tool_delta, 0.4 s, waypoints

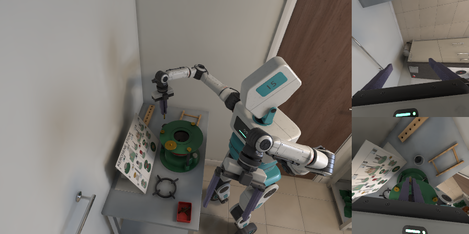R -36 1105 1130, 5 99 -10, 86 0 50, 9. L 192 779 348, -31 83 -47, 95 24 -20, 128. Base. Camera 1398, 3 71 70, 100 -4 0

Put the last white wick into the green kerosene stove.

R400529512490498418491 L500500500 B500500500
